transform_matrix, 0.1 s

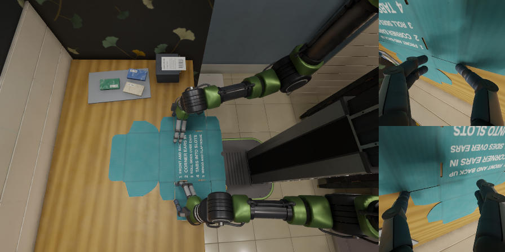R 495 -129 899, 25 33 -91, -8 94 32, 126, tips 0 -75 146, 12 74 147, -12 74 147. L 493 151 891, 44 -47 -76, 25 88 -40, 54, tips 0 36 146, 12 -35 147, -12 -35 147. Base. Camera 505 143 1675, -8 -33 -94, -100 6 7
right matrix: -0.965 -0.085 0.250 0.495 0.003 0.944 0.331 -0.129 -0.264 0.320 -0.910 0.899; gripper: 0.126; thumb: 0.000 -0.075 0.146; index: 0.012 0.074 0.147; middle: -0.012 0.074 0.147
left matrix: -0.862 0.246 0.443 0.493 0.010 0.882 -0.472 0.151 -0.507 -0.402 -0.762 0.891; gripper: 0.054; thumb: 0.000 0.036 0.146; index: 0.012 -0.035 0.147; middle: -0.012 -0.035 0.147
base: 0.000 0.000 0.000

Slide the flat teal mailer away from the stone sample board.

right matrix: -0.967 -0.081 0.243 0.485 0.007 0.940 0.341 -0.124 -0.256 0.331 -0.908 0.898; thumb: 0.000 -0.073 0.147
left matrix: -0.866 0.242 0.437 0.482 0.007 0.881 -0.474 0.156 -0.500 -0.407 -0.764 0.889; gripper: 0.057; thumb: 0.000 0.038 0.146
